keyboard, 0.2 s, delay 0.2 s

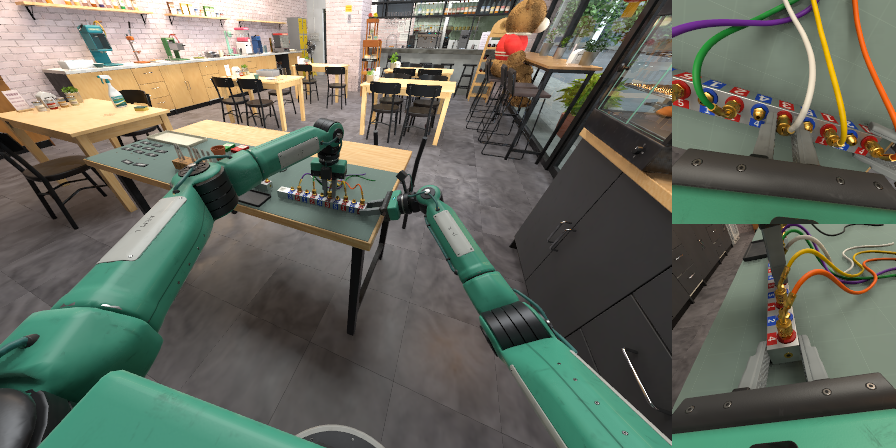R 99 452 623, -87 38 32, 35 0 94, 35. L -22 423 675, 1 100 0, 97 -1 -22, 18. Camera 472, 0 64 77, 100 0 0

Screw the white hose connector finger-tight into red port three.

R> x10 L> q1 x8
